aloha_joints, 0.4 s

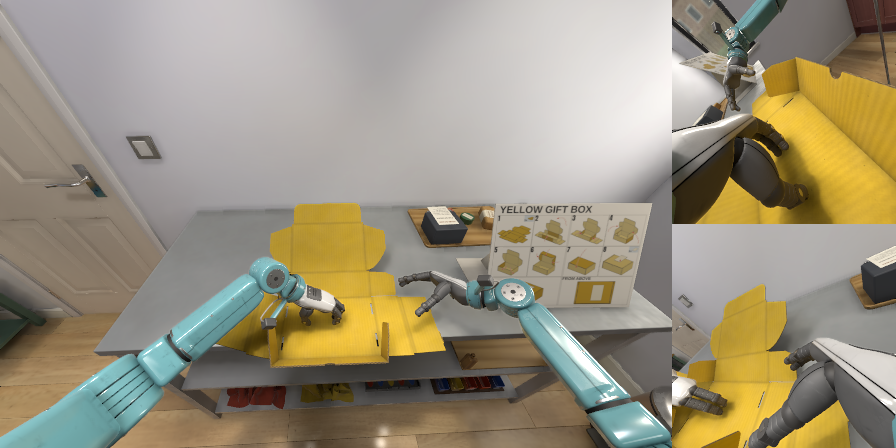R joints 11 36 -8 88 92 -57 18, 458 -221 77, -13 90 -40, 96 3 -26, 96, tips 15 -12 123, 21 106 124, 4 106 125. L joints 39 17 -50 85 62 -69 -45, 431 19 17, 1 0 -100, -6 100 0, 56, tips 16 -11 124, 21 -82 125, 4 -82 125. Torso joints 385. Base. Camera 127 -5 603, 77 -4 -63, -5 -100 0
[0.683, 0.301, -0.875, 1.476, 1.084, -1.197, -0.793, 0.58, 0.016, -0.011, 0.124, 0.021, -0.082, 0.125, 0.004, -0.082, 0.125, 0.190, 0.629, -0.146, 1.527, 1.602, -1.000, 0.318, 1.00, 0.015, -0.012, 0.123, 0.021, 0.106, 0.124, 0.004, 0.106, 0.125, 0.385, 0.000, 0.000, 0.000]

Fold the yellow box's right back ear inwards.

[0.671, 0.300, -0.881, 1.449, 1.079, -1.182, -0.814, 0.58, 0.015, -0.013, 0.124, 0.021, -0.082, 0.125, 0.004, -0.082, 0.125, 0.353, 0.514, -0.200, 1.232, 1.622, -1.024, 0.314, 1.00, 0.015, -0.012, 0.123, 0.021, 0.106, 0.124, 0.004, 0.106, 0.125, 0.385, 0.000, 0.000, 0.000]
